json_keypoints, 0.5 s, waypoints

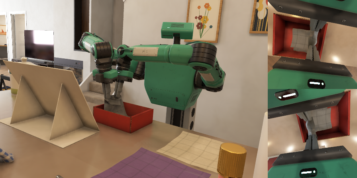R 590 -77 1047, -19 1 -98, 1 100 1, 2. L 517 -79 1038, 27 0 -96, -2 -100 -1, 2. Base. Camera 1337 578 1286, -81 -55 -20, -57 82 6
{"right": {"points": [613.0, -77.8, 1164.4, 590.3, -87.6, 1046.5, 590.6, -65.8, 1046.6]}, "left": {"points": [484.5, -79.8, 1153.8, 516.6, -90.4, 1038.1, 517.0, -68.1, 1038.3]}, "base": [0.0, 0.0, 0.000]}

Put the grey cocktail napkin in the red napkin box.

{"right": {"points": [605.5, -29.4, 1107.5, 580.0, -38.2, 990.2, 580.3, -18.2, 990.3]}, "left": {"points": [476.5, -28.9, 1104.6, 506.0, -38.0, 988.2, 506.2, -18.0, 988.4]}}
